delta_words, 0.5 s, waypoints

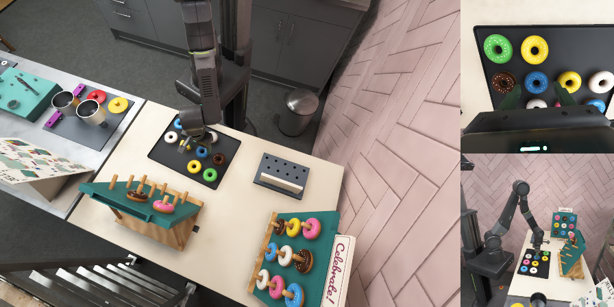R -132 831 401, 0 100 -1, -93 0 37, 69. Base. Camera 888, -1 91 41, 100 1 0

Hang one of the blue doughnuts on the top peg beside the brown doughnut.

R right 3 down 38 away 2 tipaway 0 close 4 B500500500
